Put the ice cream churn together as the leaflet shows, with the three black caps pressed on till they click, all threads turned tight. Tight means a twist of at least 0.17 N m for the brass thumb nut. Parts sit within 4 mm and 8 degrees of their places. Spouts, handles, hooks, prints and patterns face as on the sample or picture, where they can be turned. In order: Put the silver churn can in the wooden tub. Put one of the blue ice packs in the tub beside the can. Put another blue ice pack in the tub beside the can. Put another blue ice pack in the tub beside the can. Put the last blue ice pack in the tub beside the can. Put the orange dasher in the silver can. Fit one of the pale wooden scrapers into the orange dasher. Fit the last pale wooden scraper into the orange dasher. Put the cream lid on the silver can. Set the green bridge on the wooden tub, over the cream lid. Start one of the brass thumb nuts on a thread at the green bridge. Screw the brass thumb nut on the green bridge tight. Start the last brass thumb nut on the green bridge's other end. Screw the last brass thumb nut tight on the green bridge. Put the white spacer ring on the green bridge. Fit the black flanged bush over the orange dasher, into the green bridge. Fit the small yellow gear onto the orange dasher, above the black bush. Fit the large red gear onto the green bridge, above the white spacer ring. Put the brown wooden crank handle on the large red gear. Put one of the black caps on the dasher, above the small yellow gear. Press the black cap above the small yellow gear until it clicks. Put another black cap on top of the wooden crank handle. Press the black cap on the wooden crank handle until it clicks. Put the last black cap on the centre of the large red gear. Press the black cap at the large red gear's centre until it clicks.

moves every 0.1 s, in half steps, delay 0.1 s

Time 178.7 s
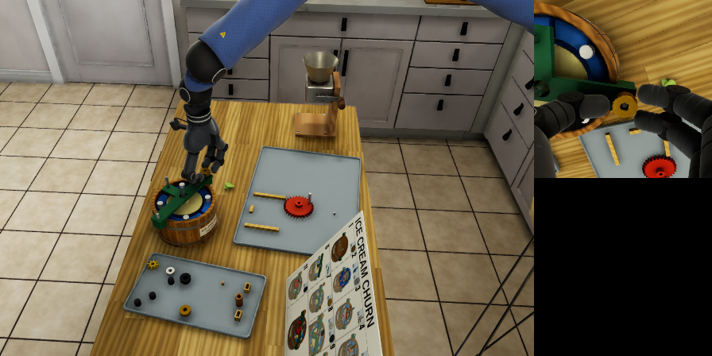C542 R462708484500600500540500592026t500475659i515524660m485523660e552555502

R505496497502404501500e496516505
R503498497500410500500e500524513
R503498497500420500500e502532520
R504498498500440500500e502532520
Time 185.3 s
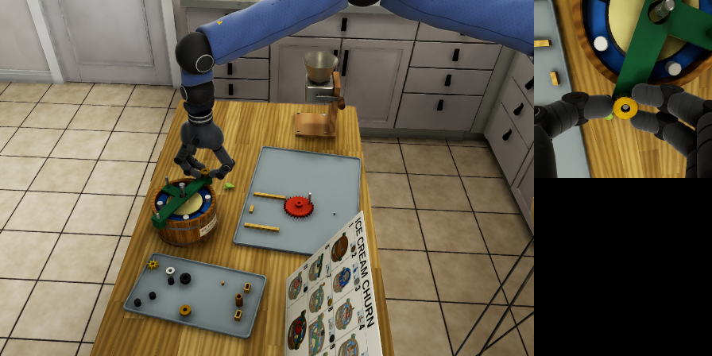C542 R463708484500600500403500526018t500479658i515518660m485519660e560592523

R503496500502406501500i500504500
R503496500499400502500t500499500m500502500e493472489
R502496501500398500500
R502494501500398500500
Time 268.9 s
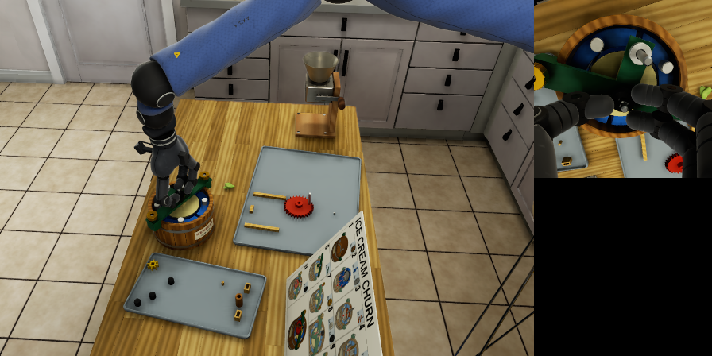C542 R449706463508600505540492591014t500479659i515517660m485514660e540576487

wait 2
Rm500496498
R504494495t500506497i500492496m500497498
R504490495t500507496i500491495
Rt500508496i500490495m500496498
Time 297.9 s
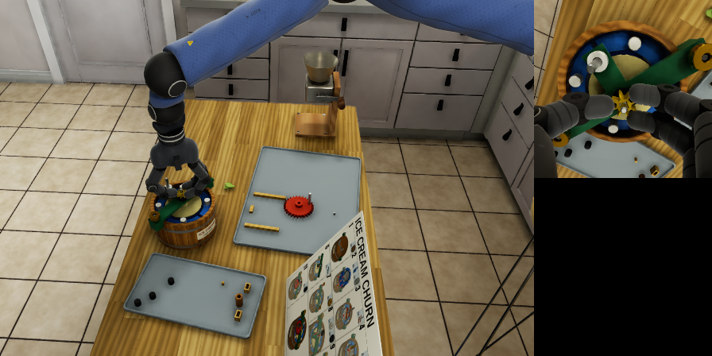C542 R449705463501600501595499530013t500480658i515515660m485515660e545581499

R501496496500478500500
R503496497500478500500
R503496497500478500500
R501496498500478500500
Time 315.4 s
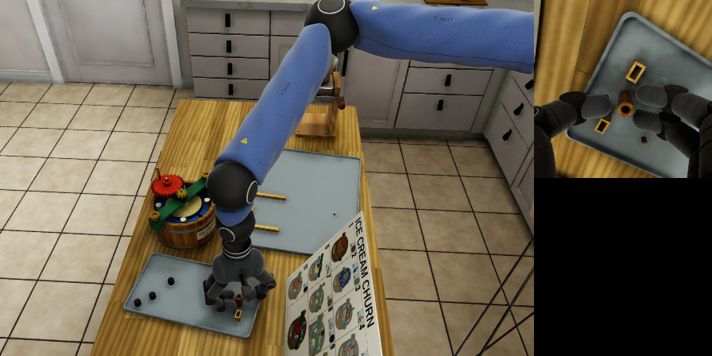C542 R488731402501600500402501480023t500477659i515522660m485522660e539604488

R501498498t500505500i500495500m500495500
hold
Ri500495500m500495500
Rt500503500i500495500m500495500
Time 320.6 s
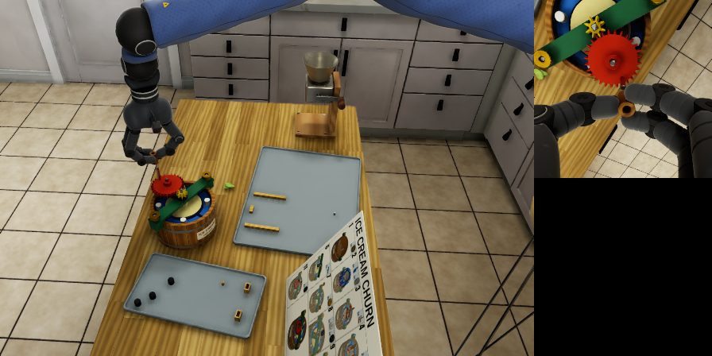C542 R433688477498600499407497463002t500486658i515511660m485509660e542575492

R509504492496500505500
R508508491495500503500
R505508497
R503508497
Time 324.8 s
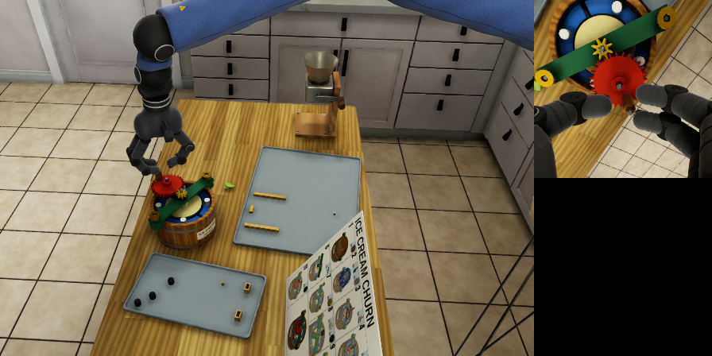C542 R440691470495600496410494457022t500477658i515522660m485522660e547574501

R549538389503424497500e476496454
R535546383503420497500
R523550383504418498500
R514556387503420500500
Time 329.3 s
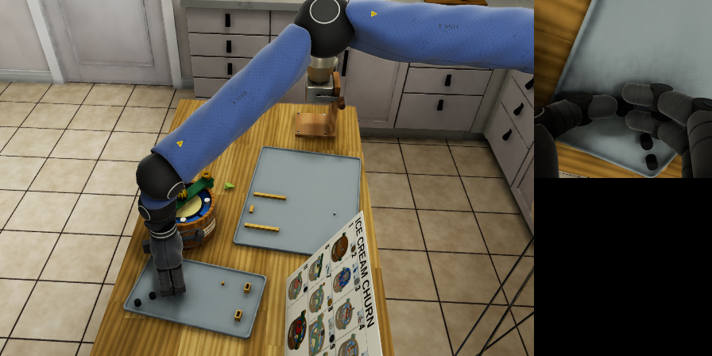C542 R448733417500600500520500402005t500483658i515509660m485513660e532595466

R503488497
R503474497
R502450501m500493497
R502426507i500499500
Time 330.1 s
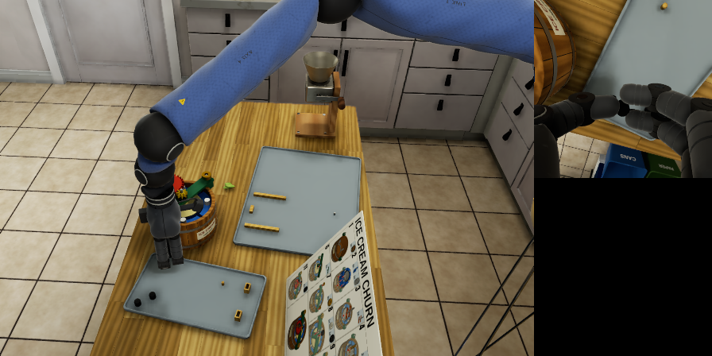C542 R448711424500600500520500402002t500485659i515506658m485514661e535580473

R509430601
R507442610t500506497m500492496e529462556
R506456607
R509470599
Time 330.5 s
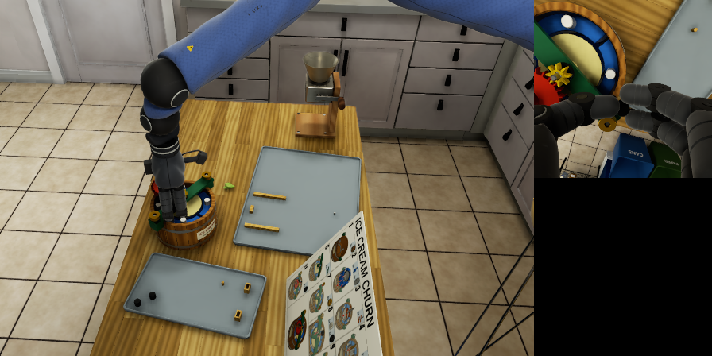C542 R449697446500600500520500402002t500485659i515506658m485514661e542569488

R508490575
R505506544
R503512518
R502508507
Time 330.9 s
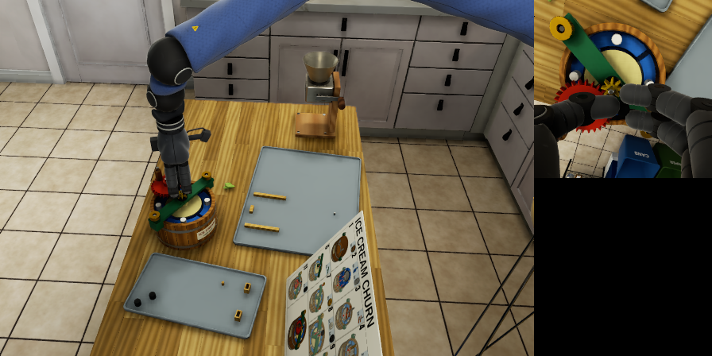C542 R450696460500600500520500402002t500485659i515506658m485514661e546567497

R502502501
R503498500
hold
hold
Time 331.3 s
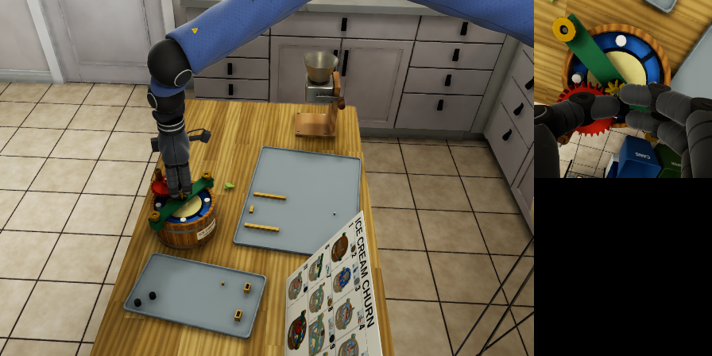C542 R450697461500600500520500402002t500485659i515506658m485514661e546568497

hold
hold
R504500501
R506502505497500500500
R506502508
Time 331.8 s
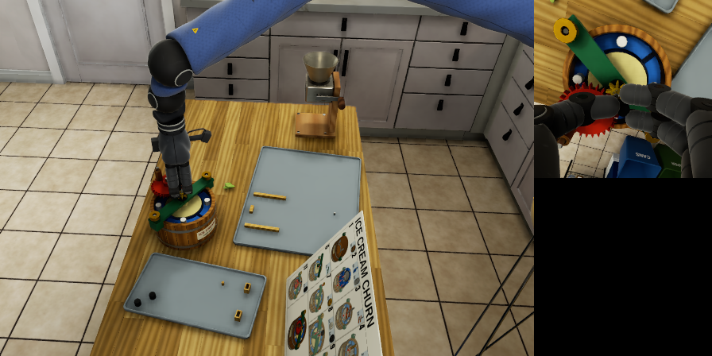C542 R450697462500600500520500402002t500485659i515506658m485514661e546568497

R506500508497500500500
R506502505
R505504504
R503506500
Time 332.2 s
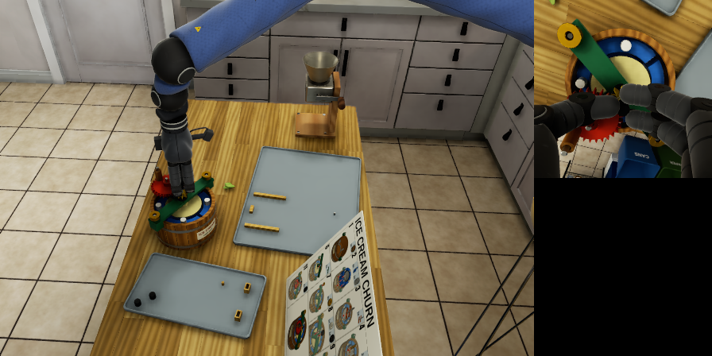C542 R451698463500600498520498402002t500485659i515506658m485514661e547569500

R503508500
R503510497
R503508497
R503504497
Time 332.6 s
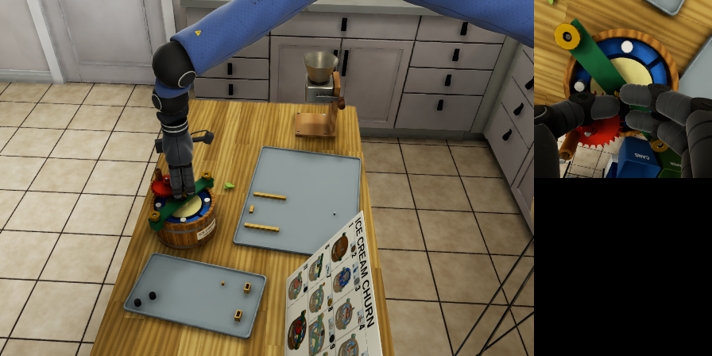C542 R451701464500600498520498402002t500485659i515506658m485514661e547570500

hold
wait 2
Rt500504498
Rt500502499m500497498
Rt500499500m500501500
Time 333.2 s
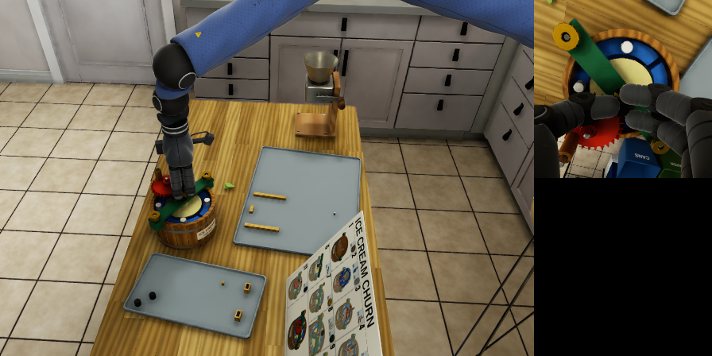C542 R451701464500600498520498402002t500485659i515506658m485514661e547571500

Rt500498500i500502500m500502500
Rt500496500i500504500m500504500
Rt500496500i500505500m500504500
Rt500498500i500507501m500502500
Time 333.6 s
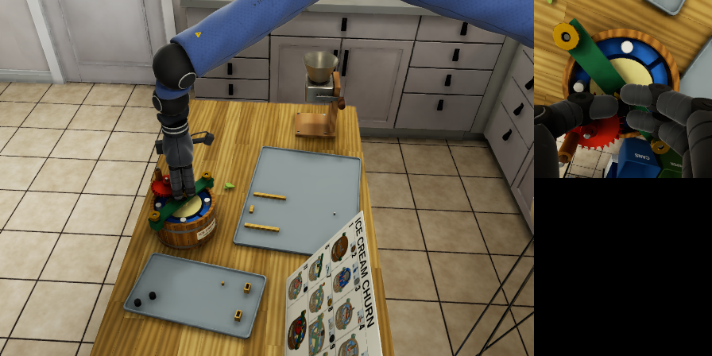C542 R451701464500600498520498402006t500483659i515507658m485515661e547571500

Ri500507502
Rm500499499
R501496498t500501500
R501492498i500502500
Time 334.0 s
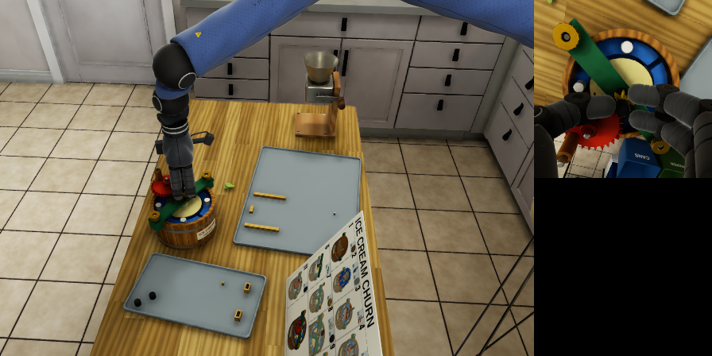C542 R451701464500600498520498402013t500481659i515515659m485518661e547571500

R503486497
R503484497i500501500
R503486497
hold
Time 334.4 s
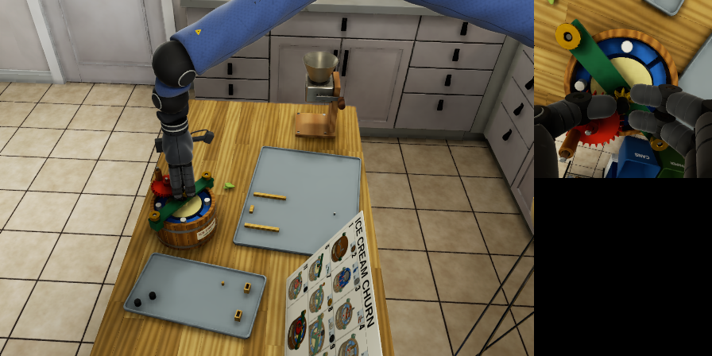C542 R451700464500600498520498402012t500482659i515516660m485517660e547570500

hold
hold
Rt500505500i500496501m500495500
hold
Rt500505500i500495500m500495500
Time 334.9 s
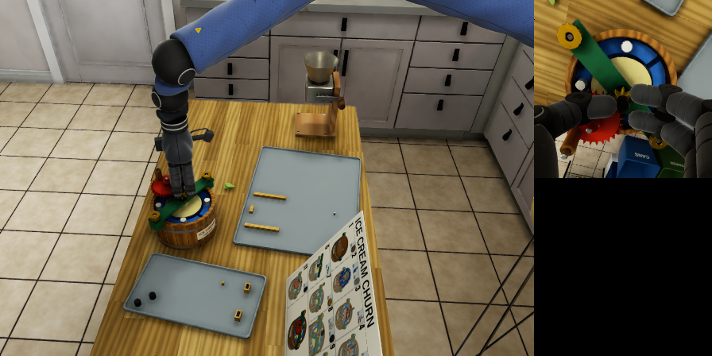C542 R451699464500600498520498402011t500482659i515516660m485516660e547570500

Rt500504500i500494500m500495500
Rt500504500i500494500m500495500
Rt500504500i500495500m500495500
Rt500501499i500498499m500498499
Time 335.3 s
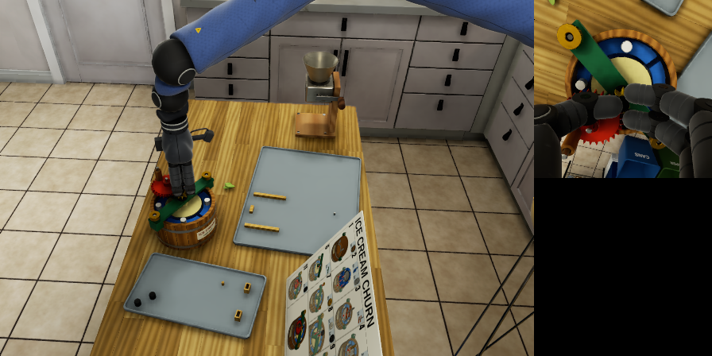C542 R451699464500600498520498402000t500488659i515510660m485510660e547570500

Rt500509494i500492496m500492496
R503500497t500515489i500487492m500487492
R503504497t500518488i500485491m500485491e494510492
R503508497t500514491i500488493m500488493e494512492
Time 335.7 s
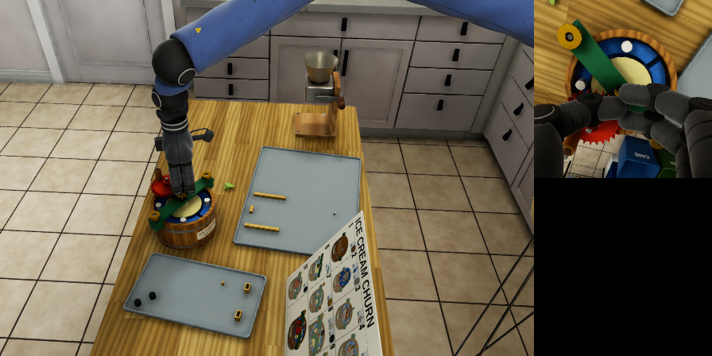C542 R451699464500600498520498402000t500494656i515504658m485504658e547570500

R503510497t500510495i500492496m500492496e494514492
R503514500t500508495i500493496m500493497
R503520500498500499500t500510495i500492496m500492497
R501522498t500511493i500491494m500491496e493534499
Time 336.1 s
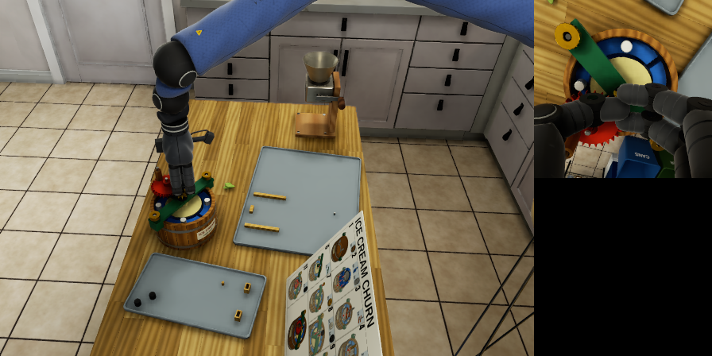C542 R451700463500600498520498402000t500495655i515503658m485503657e547570500

Rt500513492i500488493m500489495
R504522498
Rt500514492i500488493m500488495
hold
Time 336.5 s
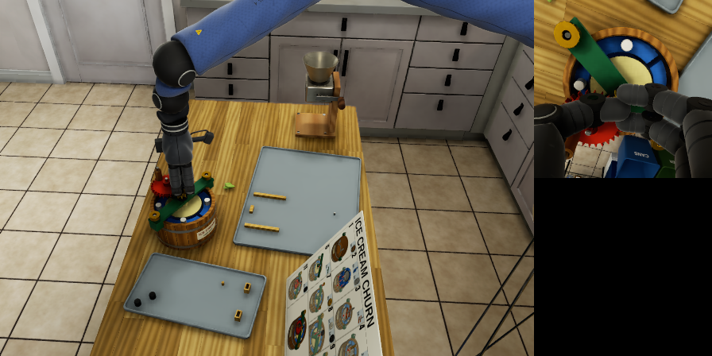C542 R451700464499600497520497402000t500496654i515503657m485503656e547572501

hold
hold
hold
R507526498
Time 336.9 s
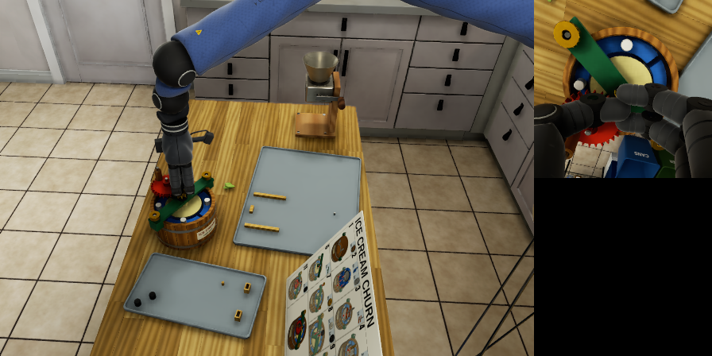C542 R451700464499600497520497402000t500496654i515503657m485503656e547572501

R507530498
R507534498
R504538498t500513493
hold
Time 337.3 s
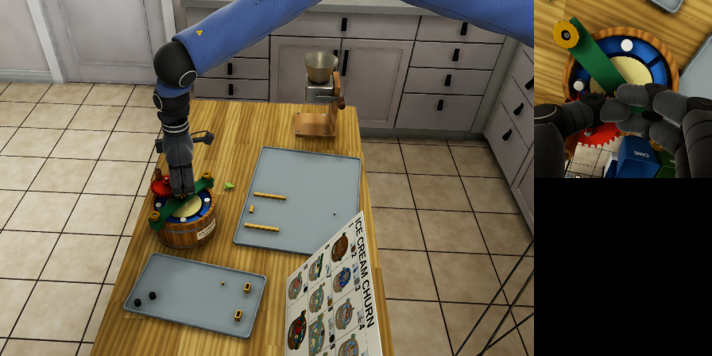C542 R451701464499600497520497402000t500496653i515503657m485504655e547572501

hold
R505522497i500489494m500488497
R507506498t500505498i500496497m500495500
R505496497t500492503i500509501m500508503
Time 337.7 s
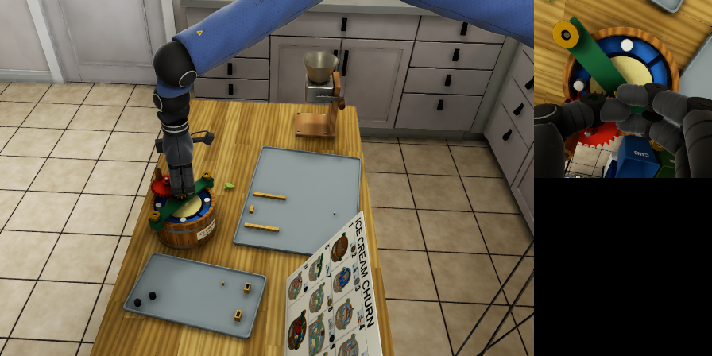C542 R451701464499600497520497402000t500496654i515503657m485503655e547573501

R505486497t500482505i500515502m500516504
R505472494t500482506i500516503m500516504
R506460487t500485504i500513502m500513503
R507462467502494501500t500494500i500507501
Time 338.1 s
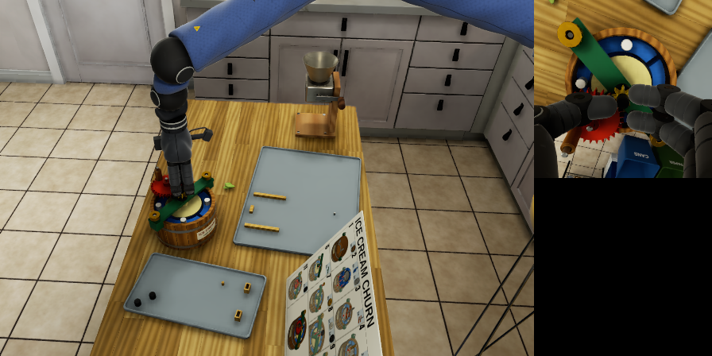C542 R451698463500600497520497402014t500480659i515517659m485517659e548571501

R508474444502488501500t500499499
R508502416501478498500e474500450
R510530398501468498500e466514438
R509552390503462500500e463524429
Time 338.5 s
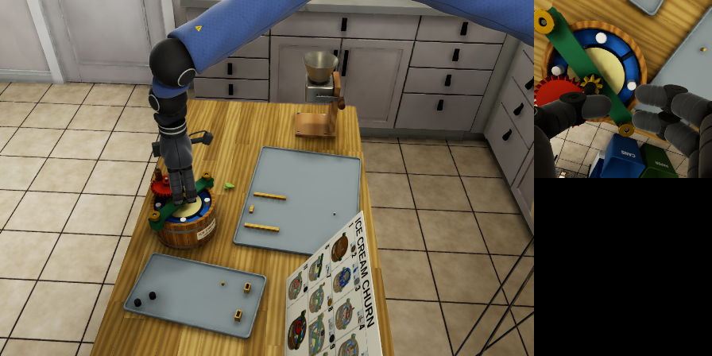C542 R452695450500600498531498405022t500477658i515521660m485521660e546567497

R508562391502460501500e462530427
R499566395502458501500e462540421
R490568397500458503500e460550411
R475570403500460503500e461574410
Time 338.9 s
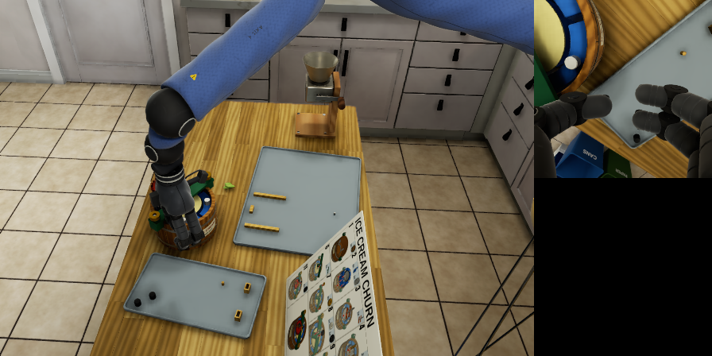C542 R453709428501600499558499419022t500477658i515521660m485521660e538572481

R459568408500462503500e463584398
R447560427502470501500e468582395
R443546444500480503500e475582408
R456534468500490503500e483572433
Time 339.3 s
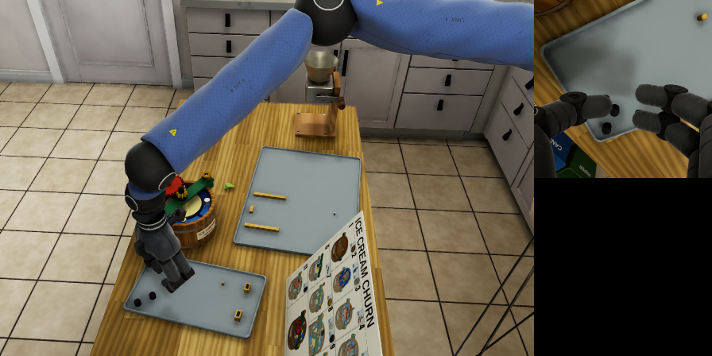C542 R443723411501600500576499435022t500477658i515522660m485521660e531586461

R475524487
R487512497500500503500
R497500497
hold
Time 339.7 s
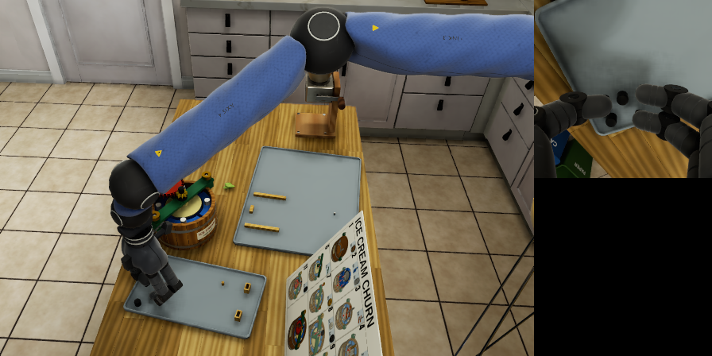C542 R437728408500600500578500438022t500477658i515522660m485521660e529595451

hold
R503508497
R504518498
R504520498
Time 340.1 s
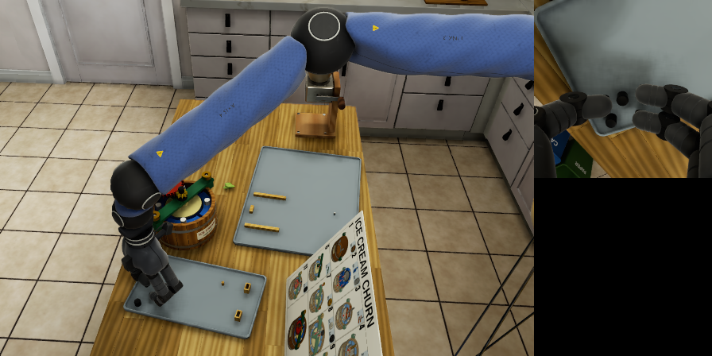C542 R438729408500600500578500438022t500477658i515522660m485521660e529596451

R503516500
R503512500
R503510500
R501504498
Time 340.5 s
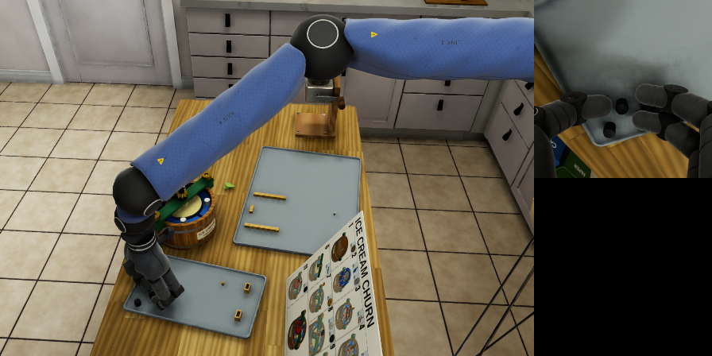C542 R438733408500600500578500438022t500477658i515522660m485521660e529599451

hold
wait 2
Rt500506500i500495500m500495500
hold
Rm500495500
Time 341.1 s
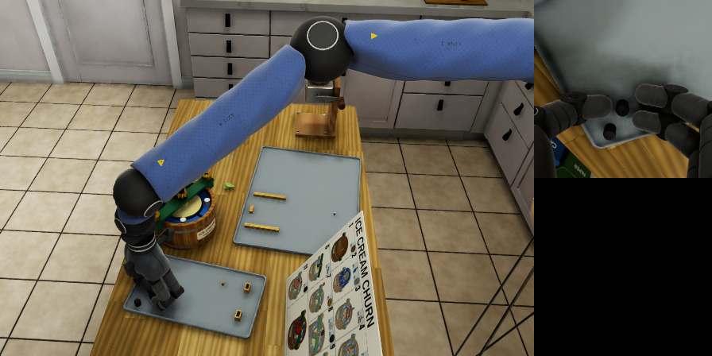C542 R438733408500600500578500438020t500478658i515521660m485521660e529600451

Rt500503500i500495500m500495500
Rt500503500i500495500m500495500
Ri500495500m500495500
Rt500503500i500495500m500495500
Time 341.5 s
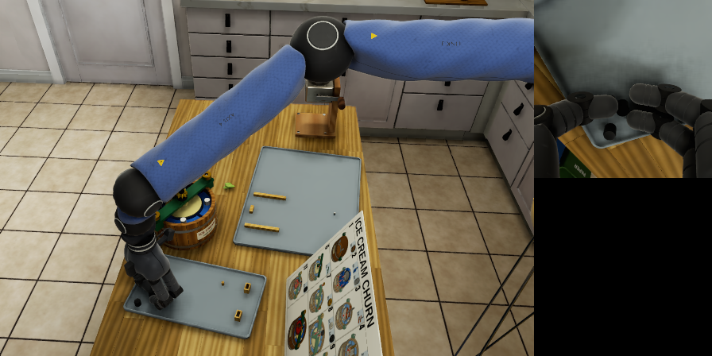C542 R438733408500600500578500438008t500484659i515515660m485514660e529599451

Rt500498500i500495500m500500499
Ri500495500
Rt500501499i500500499m500498499
Rt500504498i500500499m500496499
